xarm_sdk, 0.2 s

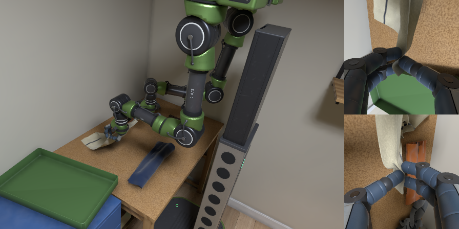R 465 -2 183, 57 8 -82, 81 11 57, 0, tips 0 -5 142, 12 8 145, -12 7 144. L 460 231 184, 57 -3 -82, -82 4 -57, 0, tips 0 4 141, 12 -8 144, -12 -8 144. Base. Camera -210 935 939, 37 -77 -52, -86 -50 13
right.set_servo_cartesian([465.4, -2.3, 183.5, 145.1, -0.2, 97.9])
right.set_gripper_position(0)
right.move_thumb(0.0, -5.4, 141.9)
right.move_index(11.5, 7.9, 144.9)
right.move_middle(-11.5, 7.3, 144.2)
left.set_servo_cartesian([460.0, 231.4, 184.4, -145.1, -0.1, -93.2])
left.set_gripper_position(0)
left.move_thumb(0.0, 4.4, 141.0)
left.move_index(11.5, -8.0, 144.2)
left.move_middle(-11.5, -7.9, 143.9)
base.move(0.0, 0.0, 0.0)

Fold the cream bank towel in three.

right.set_servo_cartesian([483.9, 8.9, 218.0, 139.8, -0.1, 98.4])
right.move_thumb(0.0, 9.5, 133.9)
right.move_index(11.5, -5.9, 138.5)
right.move_middle(-11.5, -3.9, 138.7)
left.set_servo_cartesian([479.4, 242.6, 217.7, -139.9, -0.1, -93.6])
left.move_thumb(0.0, -8.5, 133.8)
left.move_index(11.5, 4.3, 138.6)
left.move_middle(-11.5, 2.0, 139.1)
base.move(0.1, -0.1, 0.0)
